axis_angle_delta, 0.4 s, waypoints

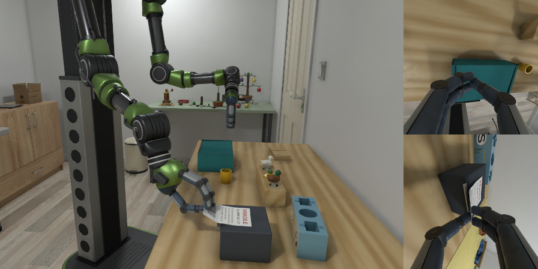R 668 -429 98, 88 -4 -47, 47 17 87, 0, tips 0 -6 144, 12 8 146, -12 7 146. L 498 196 157, 7 -19 -98, 33 -92 21, 0, tips 0 6 145, 12 -3 146, -12 -3 146. Base. Camera 923 -987 423, -42 87 -24, 90 44 1

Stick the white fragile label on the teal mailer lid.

right position: -2.1 -0.8 4.3; rotation: -0.09 -1.00 0.01 0.2; thumb: 0.0 0.4 -0.1; index: 0.0 -0.3 -0.1; middle: 0.0 -0.5 -0.2
left position: -0.1 0.0 0.0; rotation: -0.37 -0.92 -0.14 0.1; thumb: 0.0 -0.2 -0.1; index: 0.0 0.1 -0.1; middle: 0.0 0.1 -0.1
base: 0.0 0.0 0.0
